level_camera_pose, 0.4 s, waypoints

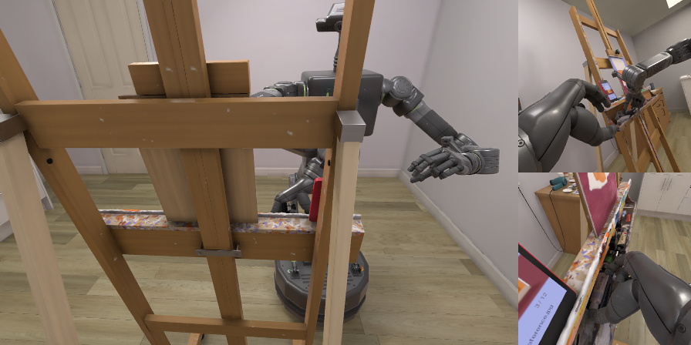R 66 405 493, -3 82 -57, -99 4 11, 48, tips 16 4 124, 15 89 125, 6 44 71, -10 40 63, -21 39 57. L 413 323 618, -85 51 -9, 43 79 44, 32, tips 15 -23 124, 24 -70 125, 6 -70 125, -10 -40 66, -22 -39 60. Camera 1341, -1 44 90, 100 3 0
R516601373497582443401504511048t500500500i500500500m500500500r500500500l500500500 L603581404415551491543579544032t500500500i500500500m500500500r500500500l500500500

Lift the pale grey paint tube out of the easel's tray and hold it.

R516601373497582443401504511033t500512500i501487500m500500495r500501495l500501497 L603581404415551491543579545032r500500499
